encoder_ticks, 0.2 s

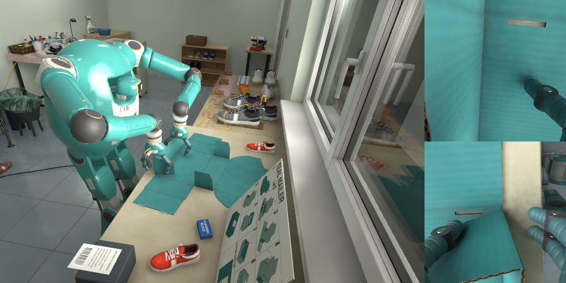R joints 75 52 -89 120 69 -67 -91, 331 -110 796, 0 10 -100, -100 2 0, 72, tips 0 -45 145, 12 44 147, -12 44 147. L joints 70 40 -81 108 -110 80 86, 345 76 780, -6 1 -100, 100 3 -6, 65, tips 0 41 144, 12 -41 144, -12 -41 144. Torso joints 483. Base. Camera 800 -933 1476, -23 84 -49, 95 30 6
2901,2637,1040,3416,2833,1287,1011,72,0,-45,145,12,44,147,-12,44,147,2848,2500,1130,3282,801,2956,3024,65,0,41,144,12,-41,144,-12,-41,144,483,0,0,2048

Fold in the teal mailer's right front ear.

2901,2634,1044,3414,2830,1293,1012,72,0,-44,145,12,43,147,-12,45,147,2841,2491,1126,3254,820,2952,2999,70,0,46,146,12,-41,144,-12,-41,144,482,0,0,2048
